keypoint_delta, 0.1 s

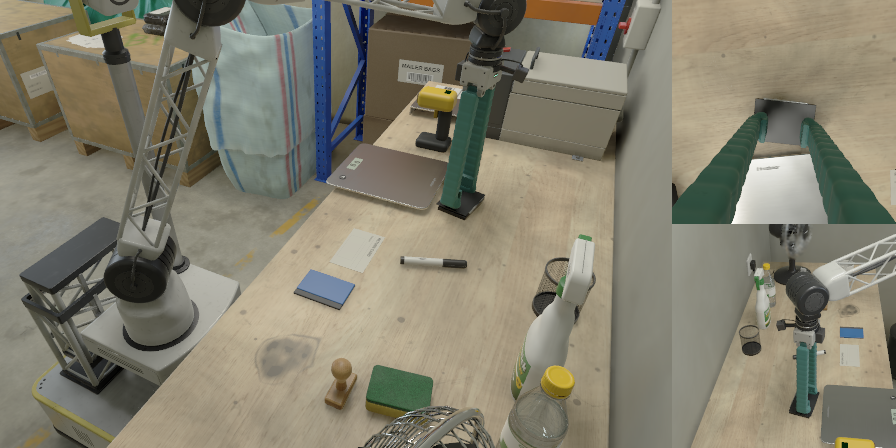R 297 625 940, 0 100 0, -62 0 -78, 58. Camera 665, 0 61 79, 100 0 0

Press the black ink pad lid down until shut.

R500494500500500500500500500
